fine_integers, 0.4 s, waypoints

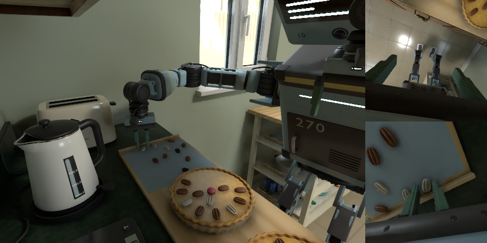R 556 -465 37, -1 -1 -100, 90 -43 -1, 25. L 339 82 251, 0 0 -100, 0 -100 0, 110. Base. Camera 875 186 413, -58 -73 -37, -78 63 -1
55595,-46533,3671,-26529,-16789,232,2476,33904,8238,25066,31410,9,46,11000,0,0,0

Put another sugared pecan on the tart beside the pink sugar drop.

55562,-46597,2603,-26502,-16839,227,2476,33913,8238,25063,31411,9,44,11000,-2,-24,0
